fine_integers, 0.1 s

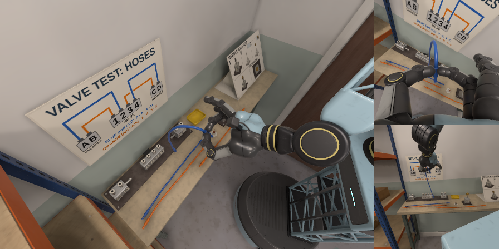R 647 120 399, 81 -21 -55, -3 -95 31, 3, tips 0 -15 158, 30 95 176, 0 11 160, -30 95 177. Camera 624 401 831, 16 -55 -82, -96 -30 1
64743,12042,39871,25317,1624,12907,317,0,-1536,15795,3034,9486,17609,0,1111,15997,-3034,9505,17656

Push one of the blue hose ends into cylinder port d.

66907,10536,39339,23974,3366,13747,0,0,251,14591,3034,9442,17629,0,-1638,13949,-3034,9571,17589
